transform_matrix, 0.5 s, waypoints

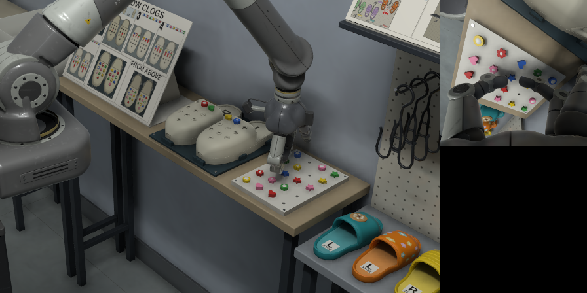R 637 -97 27, 1 0 -100, 81 58 1, 19, tips 0 -22 158, 30 124 157, 0 20 160, -30 124 157. Camera -350 -1234 941, 50 71 -50, 83 -56 4
matrix: -0.580 0.814 0.009 0.637 0.814 0.580 0.000 -0.097 -0.005 0.007 -1.000 0.027; gripper: 0.019; thumb: 0.000 -0.022 0.158; index: 0.030 0.124 0.157; middle: 0.000 0.020 0.160; ring: -0.030 0.124 0.157

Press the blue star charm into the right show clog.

matrix: -0.636 0.771 0.002 0.643 0.771 0.636 0.005 -0.110 0.002 0.004 -1.000 0.018; index: 0.030 0.125 0.156
